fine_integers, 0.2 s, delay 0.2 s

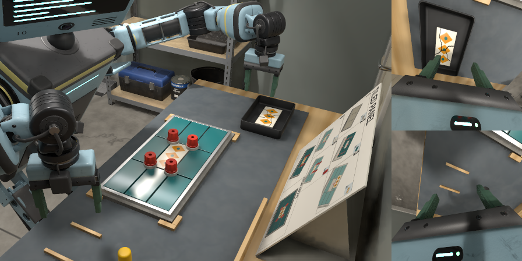R 442 -344 122, 0 0 -100, 82 58 1, 90. L 605 338 113, 0 1 -100, -100 -1 0, 73. Base. Camera 873 -727 666, -34 76 -55, 90 44 4
44186,-34442,12236,14402,27889,70,9046,60496,33813,11302,-22318,22026,42,7324,0,0,0

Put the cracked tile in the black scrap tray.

44168,-34429,12252,14400,27883,65,9046,52077,33190,14288,-22363,22046,85,9021,4,-3,-3
